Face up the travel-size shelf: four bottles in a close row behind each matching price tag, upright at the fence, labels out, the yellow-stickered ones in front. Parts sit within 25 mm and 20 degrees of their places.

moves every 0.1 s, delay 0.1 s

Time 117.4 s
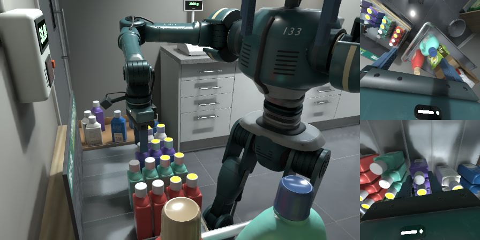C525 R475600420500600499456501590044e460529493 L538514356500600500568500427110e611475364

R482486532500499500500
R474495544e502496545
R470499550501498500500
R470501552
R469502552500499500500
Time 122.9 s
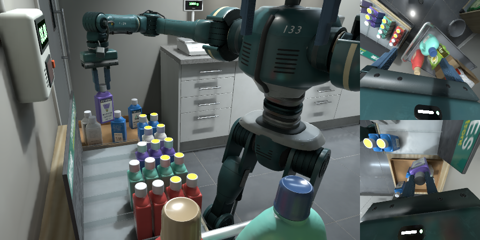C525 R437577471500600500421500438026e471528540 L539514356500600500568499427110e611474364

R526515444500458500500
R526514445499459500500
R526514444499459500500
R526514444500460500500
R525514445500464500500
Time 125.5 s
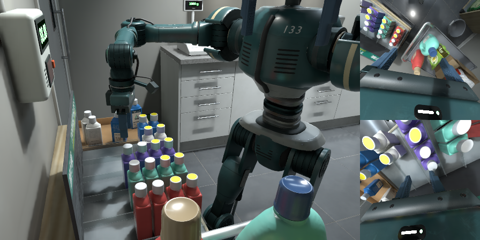C525 R462592428500600499498499400047e460532501 L539514356500600500568500427110e611474364

R474506557500526500500
R471507555500526499500
R468508553501526499500e513499542
R465508552501526500500e514498536
R462508549500525500500
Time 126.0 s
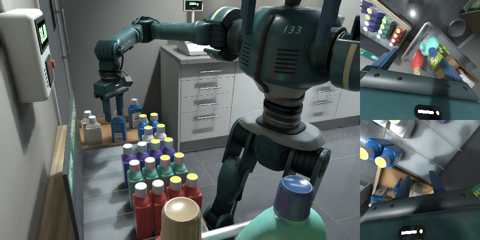C525 R446595458500600500450500414047e465532529 L539514356500600500568500427110e611474364

R459508547500526500500
R459507543500526500500
R460507538501525500500
R469505527501521501500
R478503517500517501500
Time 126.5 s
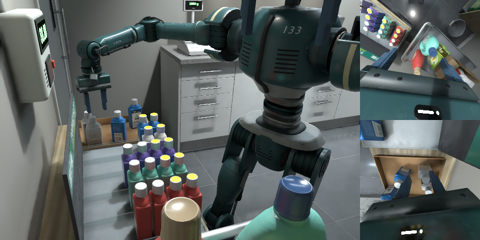C525 R426599480501600500417500444047e470533540 L539514356500600500568500427110e611475364

R485502511500510501500
R490502508
R495501504
hold
hold
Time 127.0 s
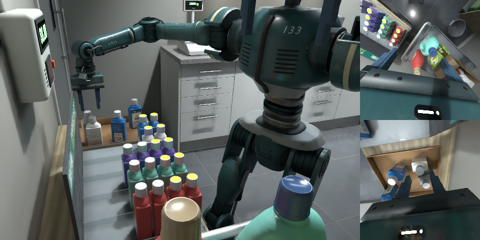C525 R418600486500600500409500458047e470534540 L539514356500600500568500427110e611475364

R500516499
R500531500500500500492
R500531500
R499521500
R500510500
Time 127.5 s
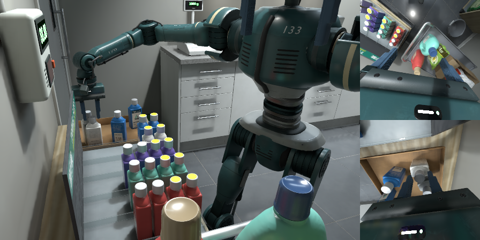C525 R418611486500600500409500458039e470536538 L538514356500600500568499427110e611475364

hold
hold
R500500500500500500478
hold
hold
hold
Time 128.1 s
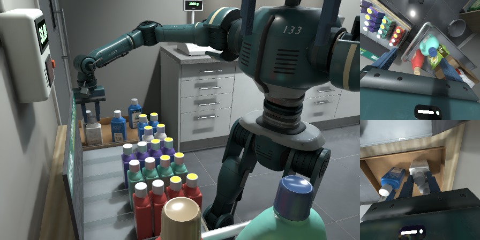C525 R418613486500600500409500458030e469537538 L539514356500600500568500427110e611475364

hold
hold
R500496500
R500476500
R500458500
R500468500e501490504
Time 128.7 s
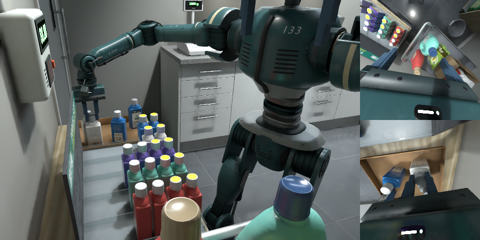C525 R418609486500600500409500458026e470536539 L538514356500600500568499427110e611475364

R500489500
hold
R500500500
R500495500500501500500
R500478500500509500500
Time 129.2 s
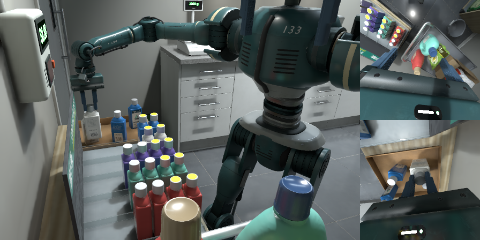C525 R418601486500600500409500458026e470533540 L538514356500600500568499427110e611474364

R500460500500519500500
R501449499500527500500
R504450496500533500500
R513468487500535500500
R523489477500535500500
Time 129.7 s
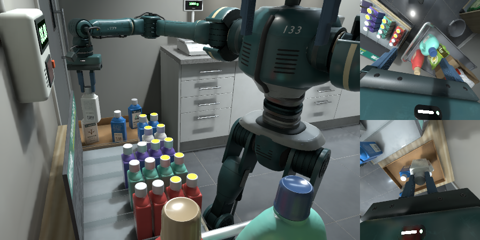C525 R419580486499600500400499496026e471530540 L539514356500600500568499427110e611474364

R533504466500535500500
R540513459500536500500
R543517457500535499500e493498485
R543517456499535499500
R543516456499535500500
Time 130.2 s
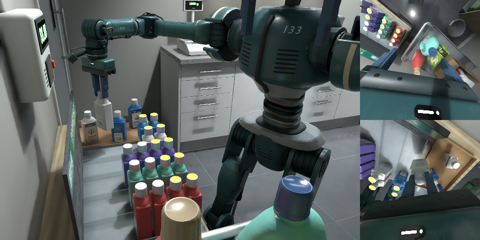C525 R437582467499600500419499559026e468529536 L539514356500600500568499427110e611474364

R543517457500532500500
R542517458500522499500
R540518461500511499500
R531523474500504500500
R520527488
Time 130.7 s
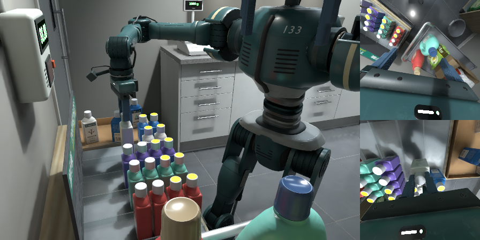C525 R461592445500600500454500589026e462532520 L539514356500600500568499427110e611474364

R511523497
R506516500e500504499
R503508501e500500501
Re500499500
hold
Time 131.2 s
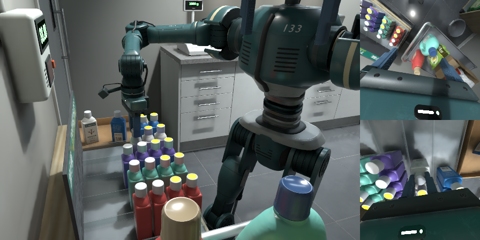C525 R468602442500600500455500589026e461535516 L539514356500600500568499427110e611474364

hold
R500502500500500500510
R500502500500500500509
hold
hold
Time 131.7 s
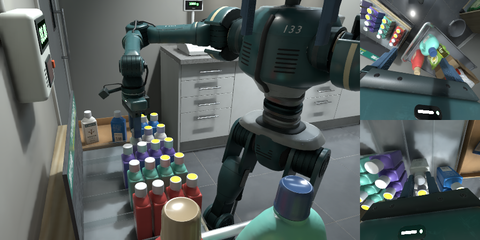C525 R468602442500600500455500589034e461535516 L539514356500600500568500427110e611474364

R499496500500500500512
R499482501500499500500
R496470504500496500500
R487475514500487500500
R476486524500478500500
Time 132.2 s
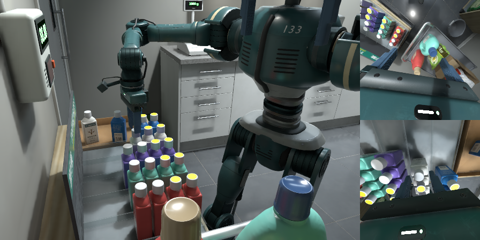C525 R467595442500600500452500588047e462533517 L539514356500600500568500427110e611474364

R466495534500473500500
R461501540500471500500
R459505543500470500500
R459507542500470500500
R459508542501470500500
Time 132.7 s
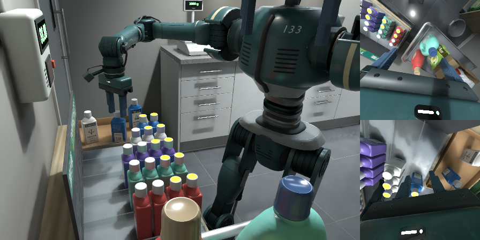C525 R448593461500600499416500555047e467532534 L539514356500600500568500427110e611474364

R459509542501470500500
R459508542500470501500
R459508542500470501500
R461507540500470500500
R464507536500471500500e499498500
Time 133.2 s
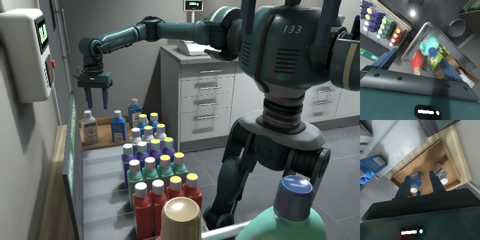C525 R425597484500600500400500501047e472533542 L539514356500600500568500427110e611474364

R473505527500475501500
R481503518500480501500
R488502512500488501500
R491501508
R495501505
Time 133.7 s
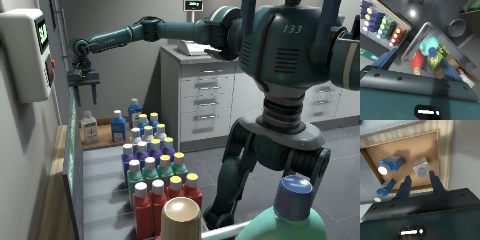C525 R411600497500600500408500462047e471533541 L539514356500600500568499427110e611474364

hold
hold
R500516499
R500532500501500500492
R500531500
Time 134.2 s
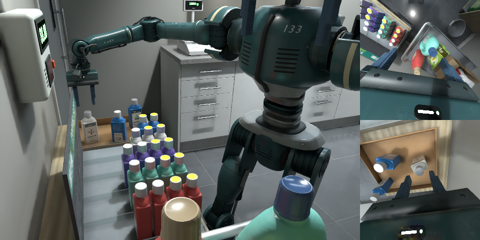C525 R410601498499600499408499461047e471534541 L539514356500600500568500427110e611474364

R499521500
R500510500
hold
hold
R500500500500500500478
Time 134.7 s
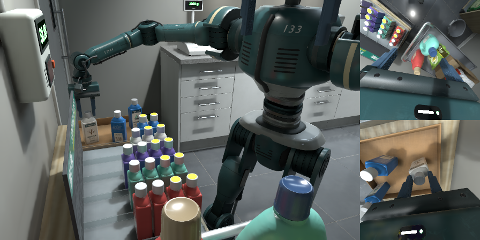C525 R410613498500600500408500461039e470536539 L539514356500600500568500427110e611474364

hold
hold
hold
hold
hold
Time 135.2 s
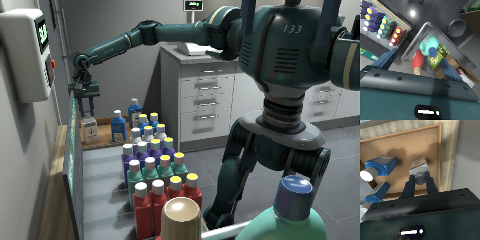C525 R410613498500600500408500461025e470536539 L539514356500600500568500427110e611474364

R500496500
R500476500
R500458500
R500468500
R500489500
hold
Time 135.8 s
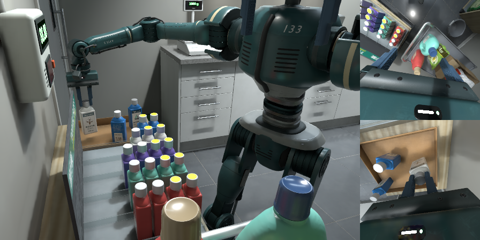C525 R410601498499600500408500461025e471534541 L539514356500600500568500427110e611474364

hold
R511494485500490500500
R523488469500479500500
R530484459500470500500
R534484455500464499500e496494494 Le500501500
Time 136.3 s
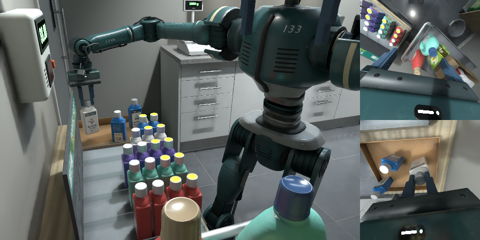C525 R413599494499600500413500452025e471533541 L538514356500600500568499427110e611474364

R535488453500461500500
R536493452500461500500
R536497451500461499500
R536498452500462499500
R536499452500464500500e488498472
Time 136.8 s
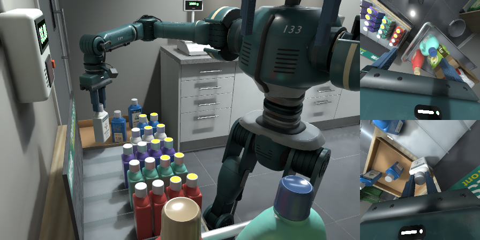C525 R432593469499600500464500407025e467532534 L539514356500600500568499427110e611474364

R536499452499469500500e487498468
R534501455500481500500e489500466
R531505460500493499500e491501467
R524513474
R516521489
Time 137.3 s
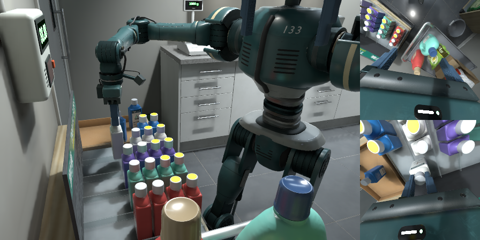C525 R454594442500600500517500401025e461532516 L539514356500600500568499427110e611475364

R510521498
R505514500
R502507500
R501502500
hold
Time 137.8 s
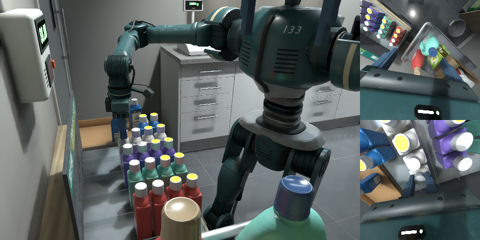C525 R459602439500600500516500401025e461535513 L539514356500600500568499427110e611474364

R500501501500500500500
hold
R500501500500500500510
hold
R500501500
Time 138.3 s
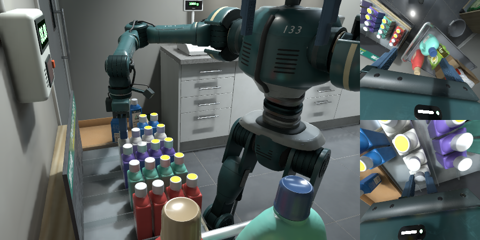C525 R459602439500600499516499401028e461535514 L539514356500600500568500427110e611474364

hold
R500497500500500500511
R499484501500501500500
R498471505500505500500
R495474517500516500500
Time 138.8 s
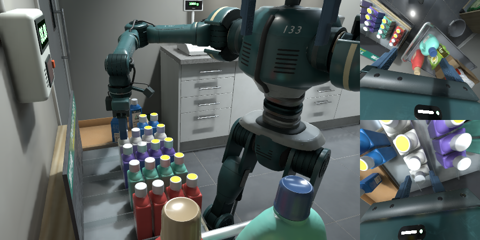C525 R459600439500600499516499401046e461534514 L538514356500600500568500427110e611474364

R491484530500528500500
R487493543500535500500
R485499552501537500500
R484504555500538499500
R483507554500538499500
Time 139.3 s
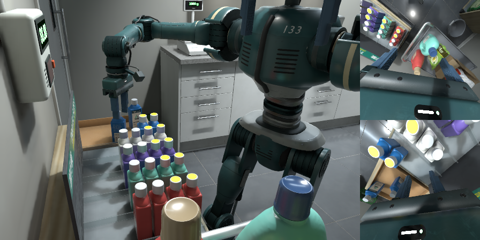C525 R454591454500600499471499404046e466532532 L538514356500600500568500427110e611474364

R483510554500537500500
R484512553500537500500
R485512550500538500500
R486511546501537500500
R489508535501531500500
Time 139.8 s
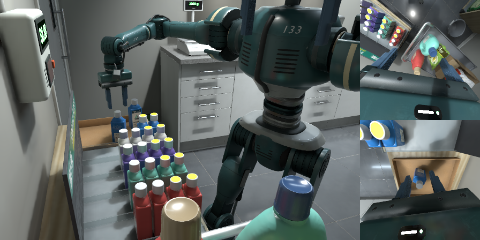C525 R444596484500600499415500448046e480532553 L539514356500600500568500427110e611474364

R493505524500524500500
R495504516500513500500
R496503511500504500500
R498502506
hold
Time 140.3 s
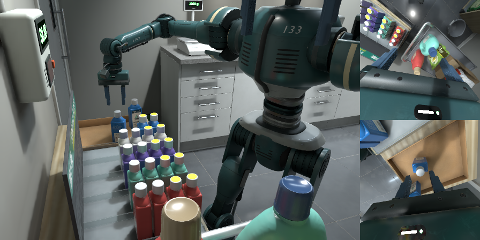C525 R439600500500600499401500489046e485532558 L539514356500600500568500427110e611474364

hold
hold
R500516500
R500531500500500500492
R500530500
R500521500
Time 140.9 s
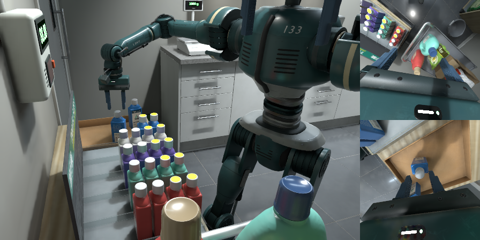C525 R439607500500600499401500489040e484532558 L539514356500600500568500427110e611474364

R501511500
hold
hold
R500499500500500500478
hold
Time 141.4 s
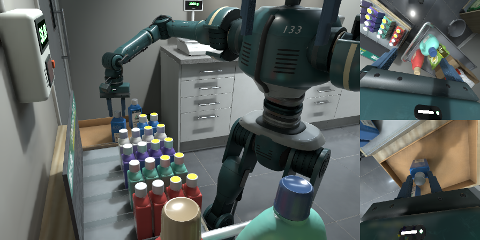C525 R440613500500600499401500489038e483533557 L539514356500600500568500427110e611474364

hold
R499500500
R499496500
R500477500
R501458500
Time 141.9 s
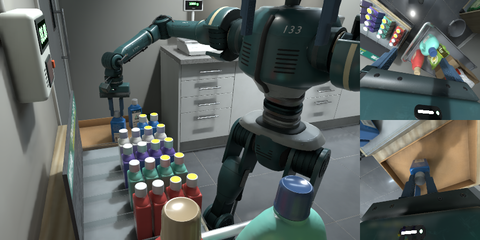C525 R439612500500600499401500489026e483533557 L539514356500600500568499427110e611474364

R501468500
R500489500
hold
hold
R505493488500512500500
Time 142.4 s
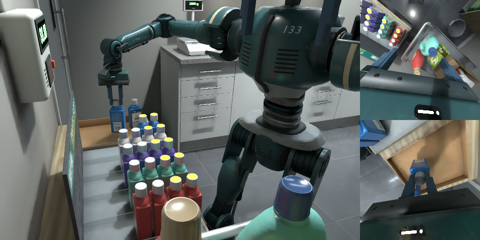C525 R439600500500600499401500489026e485532559 L538514356500600500568499427110e611474364

R511488476500526500500
R513486470501537500500
R513487470500545500500
R514489470500548500500
R515491470500547500500
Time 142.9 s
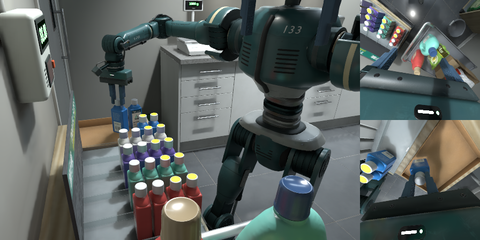C525 R444596490500600500405500532026e481532554 L539514356500600500568499427110e611474364

R515495469500543500500
R515498468500536500500
R516501465500520500500
R518505464499507500500e483501475
R516513475
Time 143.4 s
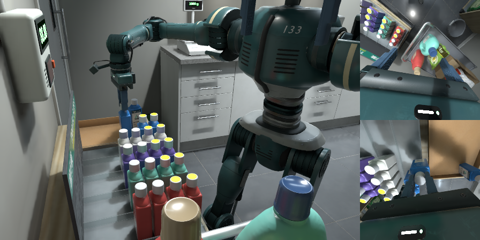C525 R453593471500600500456500590026e473534544 L539514356500600500568499427110e611474364

R512520489
R508521498
R505514501
R502506501
hold
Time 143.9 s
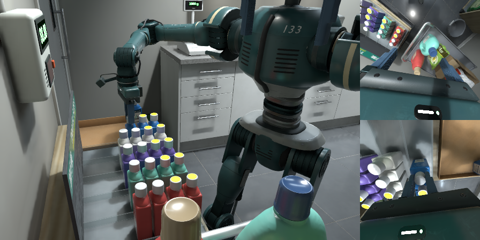C525 R460602464500600499457501590026e470536539 L538514356500600500568499427110e611474364

R500500500
hold
R500501500501500500510
R500501500500500500509
R500501501500500500500
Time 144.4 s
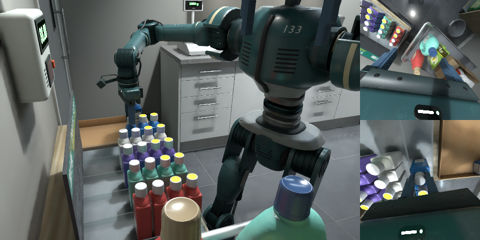C525 R460602464500600500457500590032e470536538 L539514356500600500568500427110e611474364

hold
R500497500500500500512
R500483502500501500500
R499469506500505500500
R498474521500514500500
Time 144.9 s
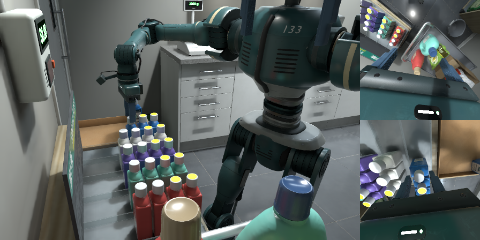C525 R460599465500600499457500590047e470535539 L538514356500600500568500427110e611474364

R496486537500523500500
R494497551500528500500
R493503559500529500500
R493507561500530499500
R494509560500530499500e541495534
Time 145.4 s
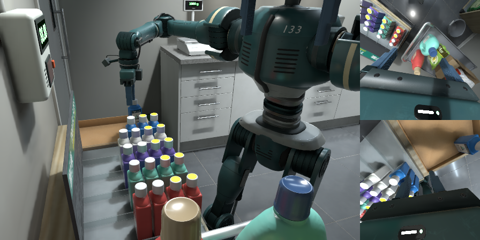C525 R456593489499600499504501600047e484531557 L539514356500600500568500427110e611474364

R493510561500529500500e541497528
R493510561500529500500
R494510559501530500500
R495509553501529500500
R496506540500524500500
